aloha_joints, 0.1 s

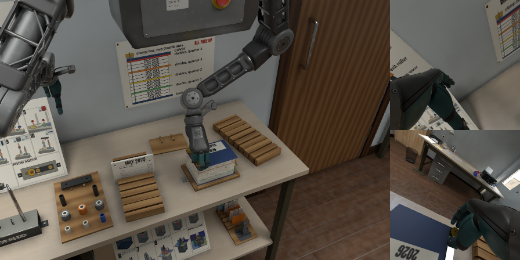R joints 18 29 -101 99 53 -62 -93, 2 -57 113, 2 3 -100, -98 17 -1, 30, tips 15 25 124, 24 69 125, 6 69 125, -10 40 65. L joints -54 35 13 135 18 -45 22, 284 347 295, 0 0 -100, -100 0 0, 96, tips 15 12 123, 21 -106 124, 4 -106 125, -13 -107 122. Torso joints 680. Base. Camera -777 295 915, 73 -31 -61, -39 -92 0
[-0.940, 0.604, 0.232, 2.349, 0.315, -0.792, 0.381, 1.00, 0.015, 0.012, 0.123, 0.021, -0.106, 0.124, 0.004, -0.106, 0.125, -0.013, -0.107, 0.122, 0.312, 0.509, -1.769, 1.735, 0.923, -1.086, -1.620, 0.31, 0.015, 0.025, 0.124, 0.024, 0.069, 0.125, 0.006, 0.069, 0.125, -0.010, 0.040, 0.065, 0.680, 0.000, 0.000, 0.000]

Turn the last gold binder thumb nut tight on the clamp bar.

[-0.942, 0.605, 0.234, 2.349, 0.319, -0.790, 0.380, 1.00, 0.015, 0.012, 0.123, 0.021, -0.106, 0.124, 0.004, -0.106, 0.125, -0.013, -0.107, 0.122, 0.414, 0.327, -1.907, 1.637, 0.965, -1.323, -1.898, 0.30, 0.015, 0.025, 0.124, 0.024, 0.069, 0.126, 0.006, 0.069, 0.125, -0.010, 0.040, 0.066, 0.680, 0.000, 0.000, 0.000]
